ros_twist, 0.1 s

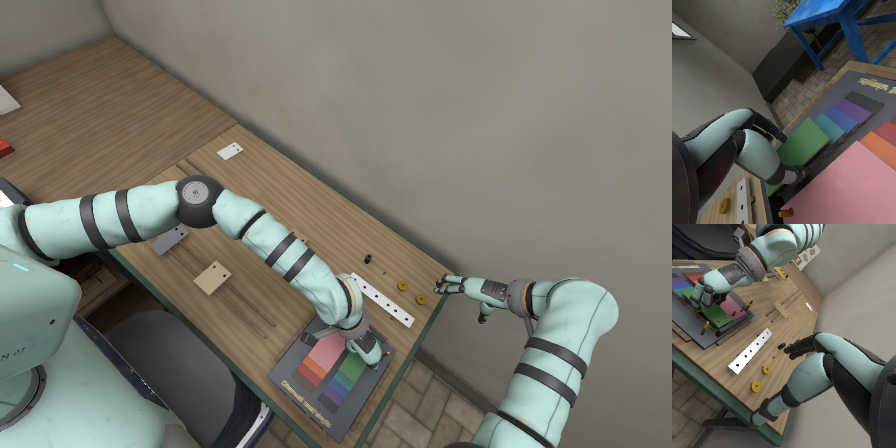R 554 -383 1025, 0 0 -100, 0 100 0, 81, tips 13 -10 103, 18 89 104, 3 90 105. L 374 -290 905, 1 -2 -100, 1 100 -2, 26, tips 13 -13 104, 12 -64 105, 6 -38 53. Base. Camera 220 -240 1599, 47 24 -85, 61 -79 11

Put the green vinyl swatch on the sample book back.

right_twist: {linear: {x: 0.000, y: 0.000, z: 0.000}, angular: {x: 0.00, y: 0.00, z: 0.00}}
right_gripper: {position: 0.081}
right_thumb: {thumb_x: 0.000, thumb_y: 0.000, thumb_z: 0.000}
right_index: {index_x: 0.000, index_y: 0.000, index_z: 0.000}
right_middle: {middle_x: 0.000, middle_y: 0.000, middle_z: 0.000}
left_twist: {linear: {x: 0.000, y: 0.000, z: 0.000}, angular: {x: 0.00, y: 0.00, z: 0.00}}
left_gripper: {position: 0.010}
left_thumb: {thumb_x: 0.000, thumb_y: 0.000, thumb_z: 0.000}
left_index: {index_x: 0.000, index_y: 0.000, index_z: 0.000}
left_middle: {middle_x: 0.000, middle_y: 0.000, middle_z: 0.000}
cmd_vel: {linear: {x: 0.000, y: 0.000}, angular: {z: 0.00}}
